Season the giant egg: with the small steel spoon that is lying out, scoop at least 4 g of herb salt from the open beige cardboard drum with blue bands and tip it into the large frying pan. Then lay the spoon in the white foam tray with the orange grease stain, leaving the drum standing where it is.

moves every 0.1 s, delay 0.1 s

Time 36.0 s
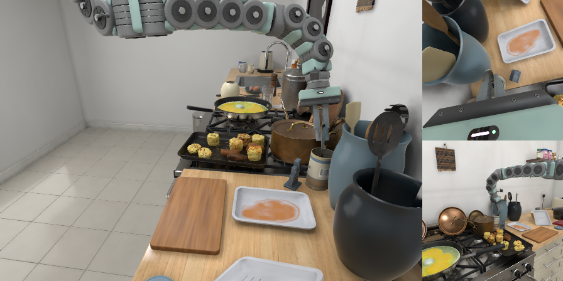C525 R584582425507589455403517518010e527498453

R501516501497500501500
R500512500
R500509500500500500500
R500506501503500500500
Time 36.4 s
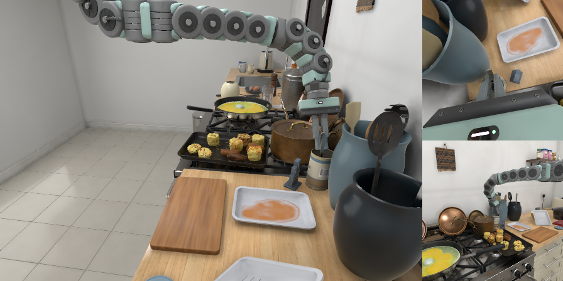C525 R585590426505587451403516518010e530505458

R501504502506500500500
R501502502508499499500
R501501503509499499500
R501500503510499499500
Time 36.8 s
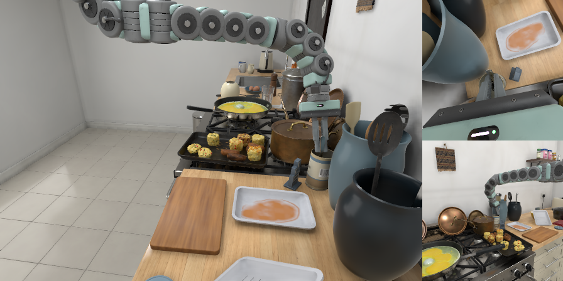C525 R585592426506590457403515518010e529505455

R502500503509500499500
R501500501509500498500
R500499503508499497500
R499498501508499496500
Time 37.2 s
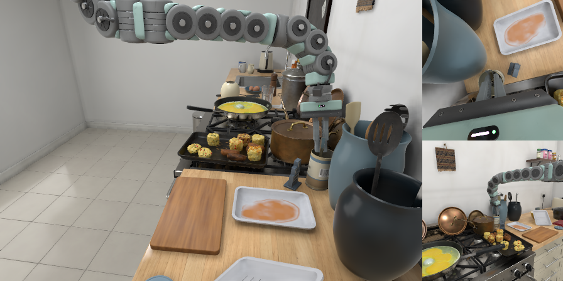C525 R585592427507595469403514520010e527504448

R498498501508500495500e483502478
R496497498508501495500
R495496498509501494500
R494494495511502493500
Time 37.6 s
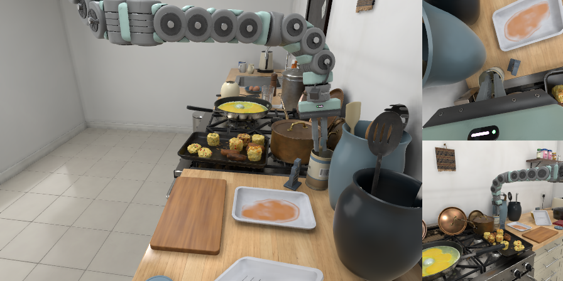C525 R584591428514597480404518521010e521504439

R491493493513502493500
R493493493512502494500
R496493495510502495500
R498494498508502496500e484516490
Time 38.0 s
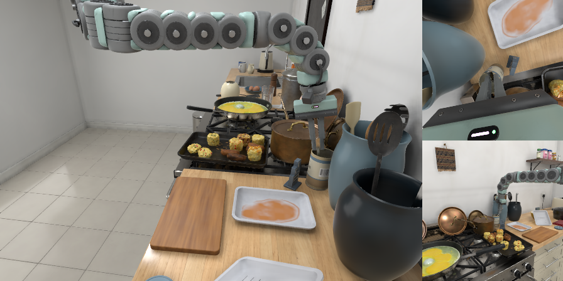C525 R581588425523597495407524527010e510505427

R496496497508502496500e484528497
R494495493511505496500e484532499
R493495489514508496500e486530498
R493496489515509496500e491529500
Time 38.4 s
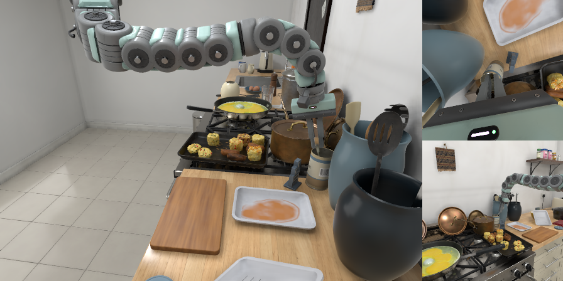C525 R579585423529595507410525535010e503515424

R492497490515510497500e495528502
R491498491515510498500e495522493
R492498491515510498500
R493496490516509498500
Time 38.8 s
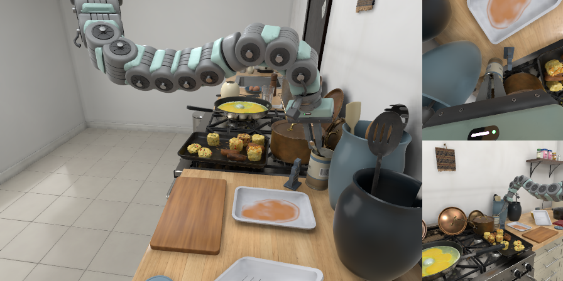C525 R576583419536590524417519553010e499526423

R492497492517508497500
R492499491517506496500
R492501492517503494500
R494501490517502492500
